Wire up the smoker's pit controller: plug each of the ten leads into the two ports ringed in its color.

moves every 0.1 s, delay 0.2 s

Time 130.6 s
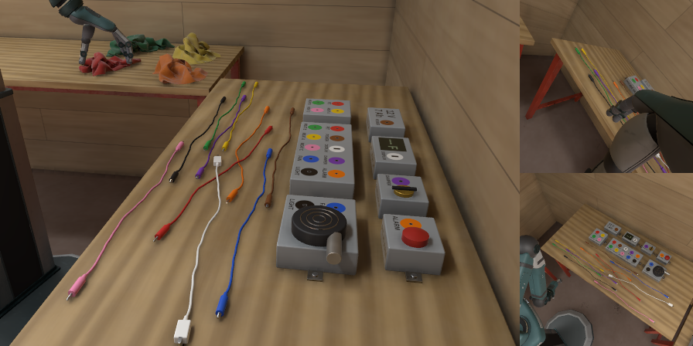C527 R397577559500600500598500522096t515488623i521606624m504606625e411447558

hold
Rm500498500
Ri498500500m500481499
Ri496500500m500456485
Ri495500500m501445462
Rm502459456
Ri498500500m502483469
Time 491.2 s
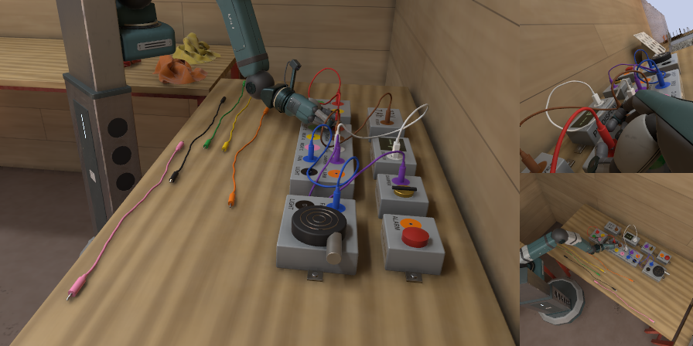C527 R548605518593537497499494400010t518529607i517565608m507543572e465513576

hold
R499496500501500502500
R499492500502500504500
R499489499503500505500
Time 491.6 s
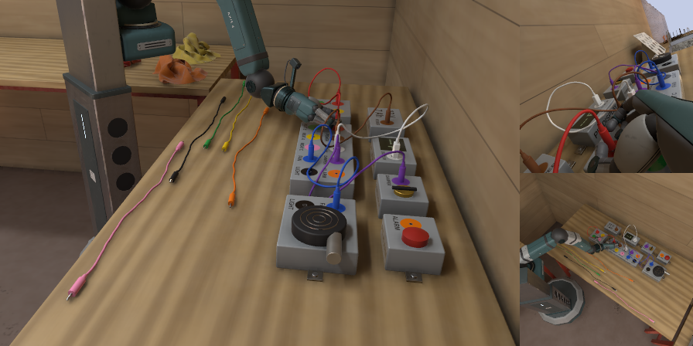C527 R548604518593537497499495400011t518529607i517565608m507543574e465512576

R499489498503500506500
R500490498503500506500
R500492499502500504500
R500496499501500502500
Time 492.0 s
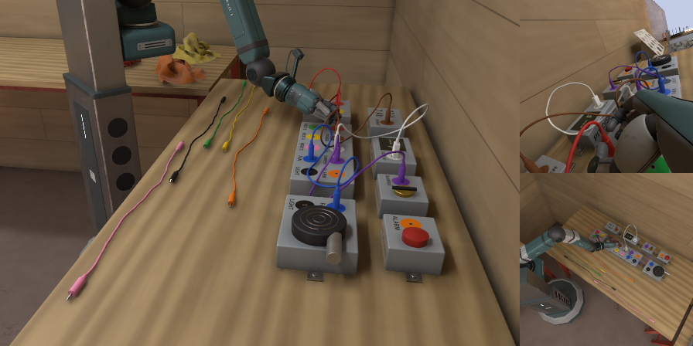C527 R547600518590544499500498400011t518529607i517565608m507543574e463506577

hold
R500500500
Rt500505500i501495500
hold
Ri501495500
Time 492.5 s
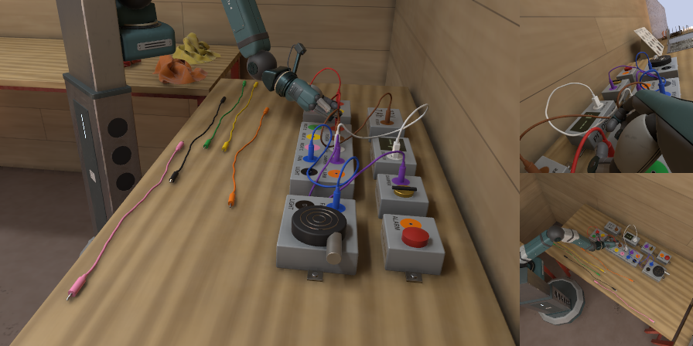C527 R547598517588547500500500400011t518529607i517565608m507543574e462503578

Ri501495500
Ri500495500
Rt499502500i500495500
Rt499503500i500495500
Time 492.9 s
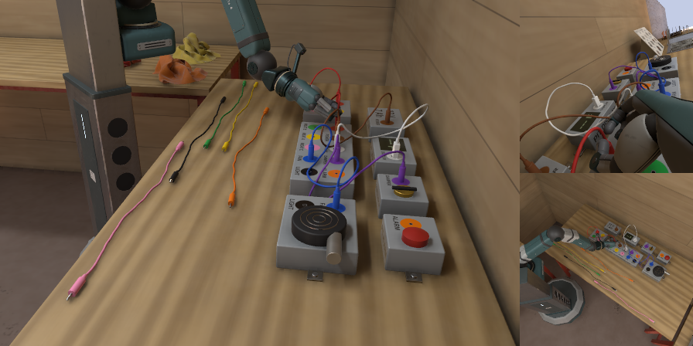C527 R547598517588547500500500400003t518534607i519559608m507544574e462503578

Rt500503500i501495500
Rt500503499
Rt500499499i500499499
Rt501505497i501494496m500500499
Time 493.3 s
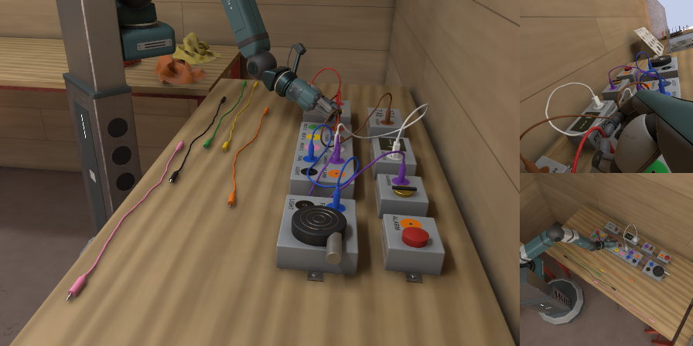C527 R547598517588547500500500400000t517536607i519554609m507544574e462503578

Rt501511494i502489493m500500497
Rt502515492i503486491
R500502500t501511494i502490493m500500497
R501504499t501507497i501493496m500500497
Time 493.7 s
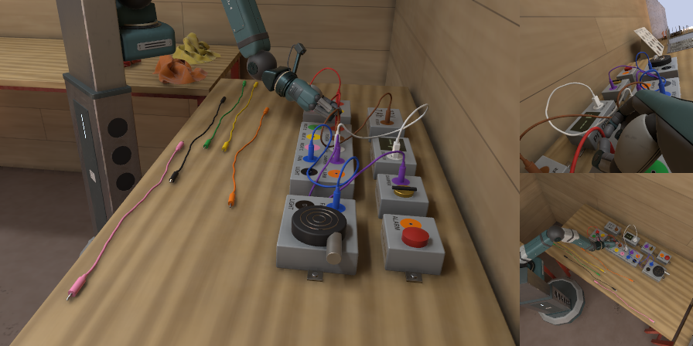C527 R547599517588547500500500400000t518536606i519552608m507544572e462503578

R501506500t501508496m500500497
R500508501t501509496i502491495m500500497
R499508501t501511495i502490494m500500497
R499508500t501512494i502489493m500500497
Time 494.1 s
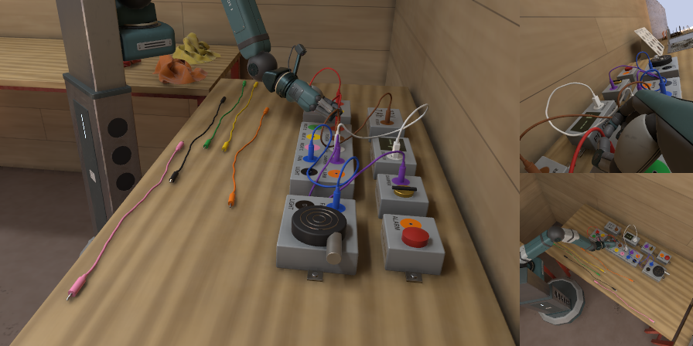C527 R548599517589546500500500400000t518536606i519552608m507544569e462504578

R500509501t501513493i503488492m500500497
R501510502t501515492i502486491m500500497
R500510502m500501498
R498511502m500501498
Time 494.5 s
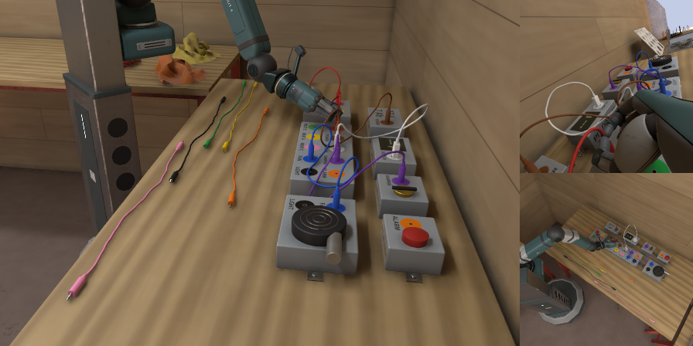C527 R547599517589546500500499400000t518537606i519552608m507544565e463505577

R498512502
R499513501
hold
hold
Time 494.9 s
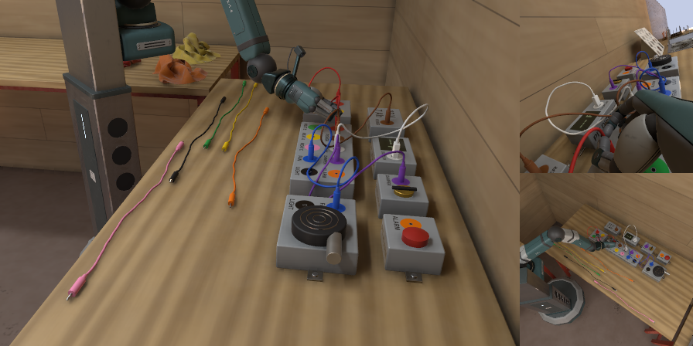C527 R547600517589546500500499400000t519537605i520552608m507545563e463505577

hold
hold
hold
R500509502
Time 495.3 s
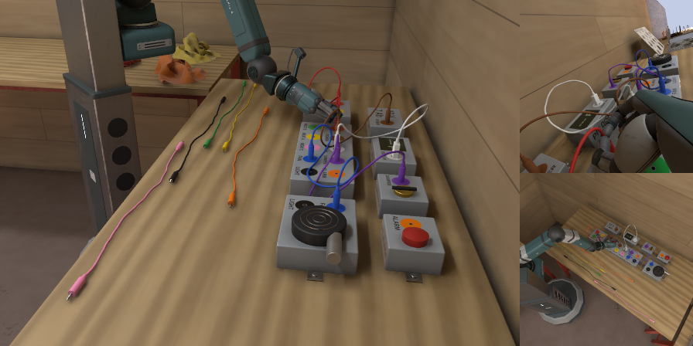C527 R547601517589546500500499400000t519537606i520552608m507545562e463506577

R500510501
R500510501
R500511501
hold
hold
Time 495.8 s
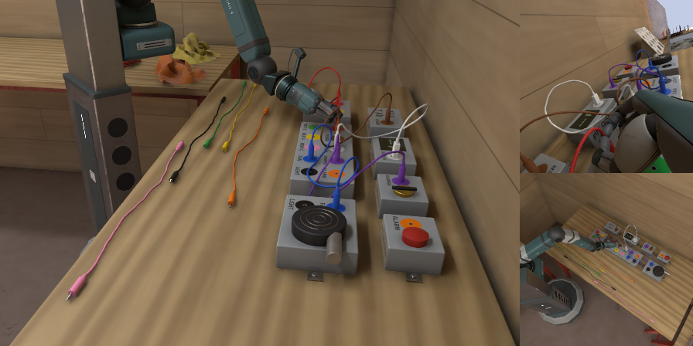C527 R548601517589546500500499400000t519537605i520552608m507545562e463506577

R500506501
R500503501t501514493i502487491
R500502501t500509495i501492494m500500503
Rt499499501i499504499m499499506
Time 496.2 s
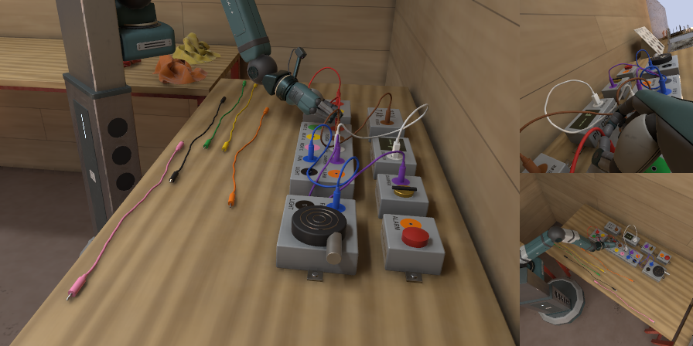C527 R548601517589546500500500400000t518537606i520551608m507545562e463506577

Rt499493502i498512500m499499510
Rt499491503i498513501m500499508
Rt499492502i498510501m500500505
Rt500497499i499504500m500500502
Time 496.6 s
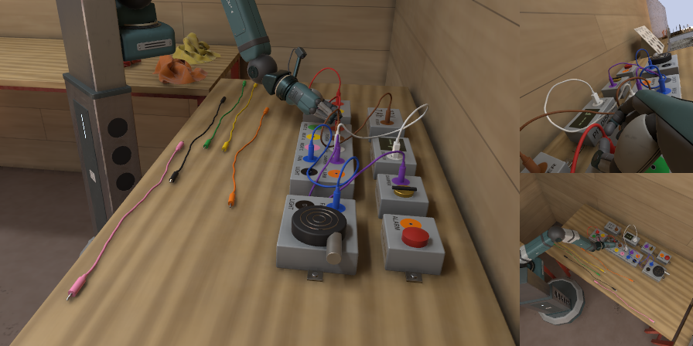C527 R547601518588547500500500400003t518533607i518559607m506543571e463505577

Rm500500501
R500500500i500499500
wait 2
R494496500
R489491500500501501500
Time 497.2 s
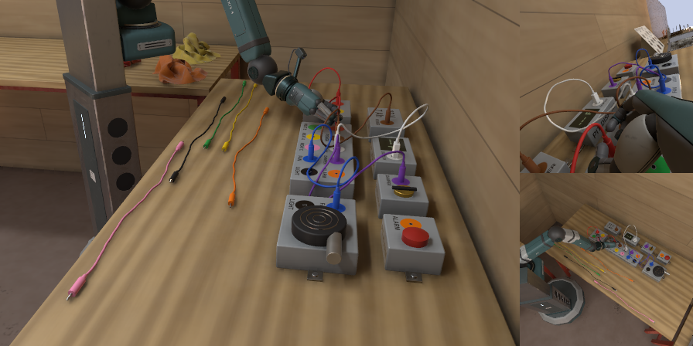C527 R548601518588547500500500400011t517529606i517565608m506543574e463506577

R483483500500502500500
R478477502500502500500t500498500i500502500
R471476512500502500500
R464478523
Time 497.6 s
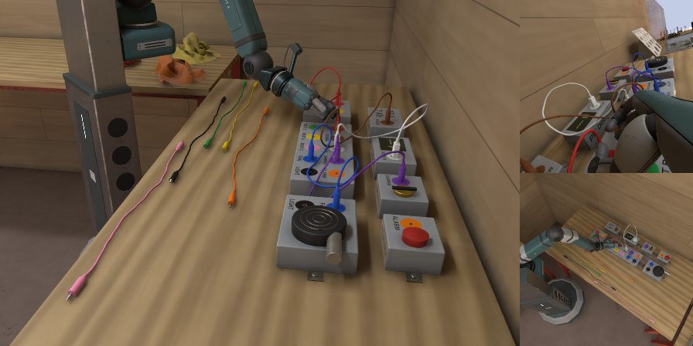C527 R543597517588547499499500400010t517529606i517565608m506543574e461501578

R457482532500501500500
R454485537500500502500
R457485536499498508500
R463483531498495515500
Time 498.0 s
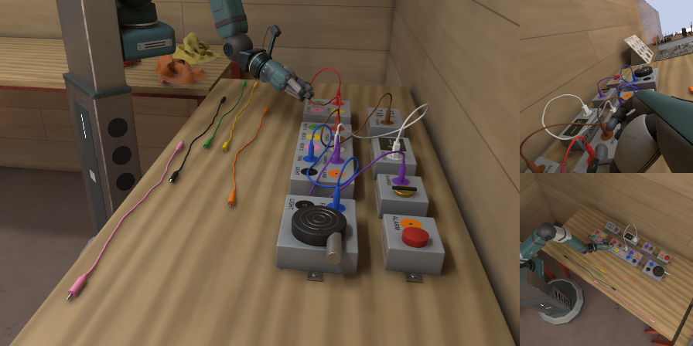C527 R528588525588547497496500400013t517527606i517567608m506543574e453488583

R476484521497492522500
R487486512496488526500
R493487507497487526500
R493487506498487524500
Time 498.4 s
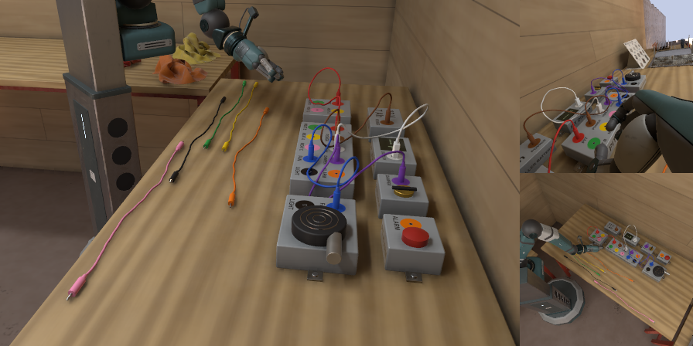C527 R512582538578563500503496400013t518527606i517567608m506543574e441473592

R494487506499487521500
R495489505499489517500
R496492503499491512500
R497495502500493509500
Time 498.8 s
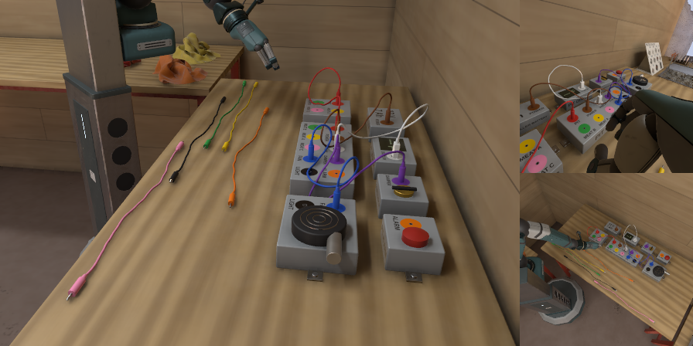C527 R508578541551586509523497403013t518527606i517567608m506543574e432466600

R498497502500496505500
hold
R500500500
hold
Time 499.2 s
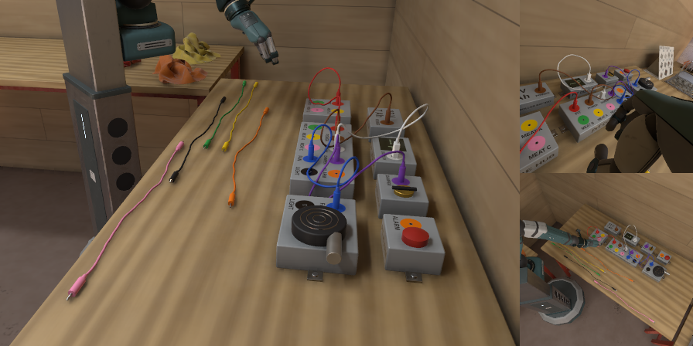C527 R506575542537592513533500405013t518527606i517567608m506543574e430464603

hold
B492500500
B481500500
B477500501
B484500501
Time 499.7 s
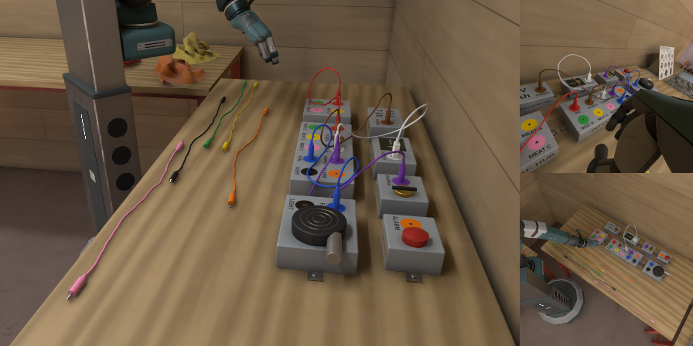C527 R506575542537592512533500406013t518527606i517567608m506543574e429464602

B494500504
B500500512
B502500525
R499500500 B501500538
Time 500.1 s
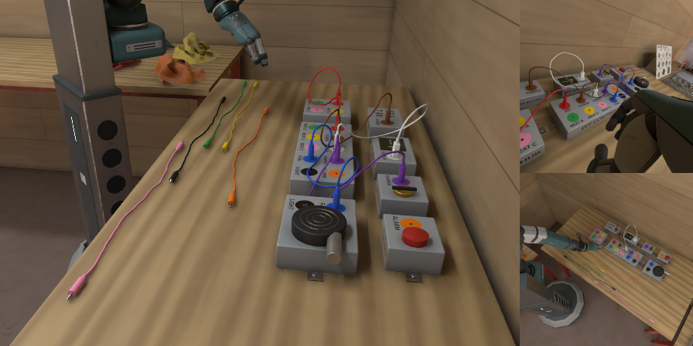C527 R500575537537592513533500406013t518527606i517567608m506543574e424464598

B500500549
R501500501 B500500558
B500500566
B500500572
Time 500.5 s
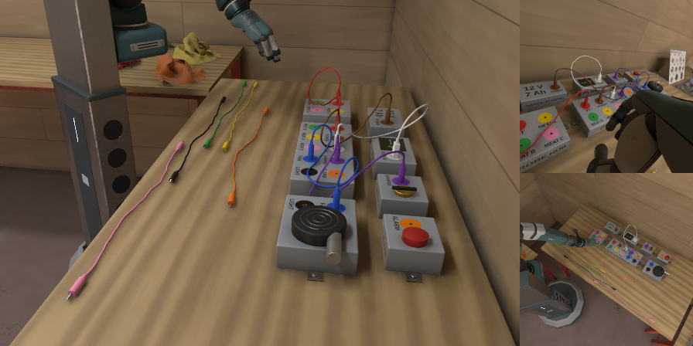C527 R508575550536592516542500409013t518527606i517567608m506543574e426464602

R500500501 B500500577
B500500579
B500500581
B500500579
